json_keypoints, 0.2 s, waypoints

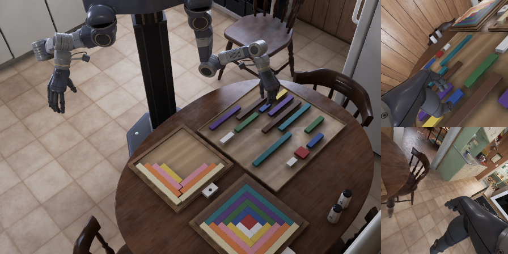R 332 -400 264, 0 0 -100, 88 -48 0, 96, tips 15 -12 123, 21 106 124, 4 106 125, -13 107 122, -28 104 102. L 354 451 69, 6 -2 -100, -96 -28 -6, 32, tips 15 -23 124, 24 -70 126, 7 -70 125, -10 -41 66, -21 -39 59. Base. Camera 1575 -97 1434, -64 10 -76, 21 98 -5
{"right": {"points": [332.0, -400.6, 383.8, 280.8, -372.7, 263.9, 382.8, -428.1, 263.7], "thumb": [14.9, -12.0, 123.1], "index": [21.1, 105.6, 124.2], "middle": [3.9, 106.3, 125.3], "ring": [-12.5, 106.7, 121.6], "little": [-28.1, 104.4, 102.2]}, "left": {"points": [346.5, 454.0, 189.2, 329.4, 443.9, 68.0, 379.1, 458.3, 70.9], "thumb": [14.9, -23.4, 124.3], "index": [23.7, -70.3, 125.6], "middle": [6.8, -70.0, 125.4], "ring": [-9.7, -40.6, 65.9], "little": [-21.4, -39.0, 59.2]}, "base": [0.0, 0.0, 0.000]}

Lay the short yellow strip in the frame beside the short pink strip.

{"right": {"points": [332.1, -400.6, 383.7, 280.9, -372.8, 263.9, 382.8, -428.1, 263.6]}, "left": {"points": [326.1, 498.4, 188.6, 306.6, 486.9, 68.0, 354.1, 507.2, 69.5], "thumb": [15.0, -23.2, 124.3], "middle": [6.8, -70.1, 125.4], "ring": [-9.8, -40.5, 65.7], "little": [-20.9, -39.0, 59.1]}, "base": [0.0, -0.1, 0.000]}
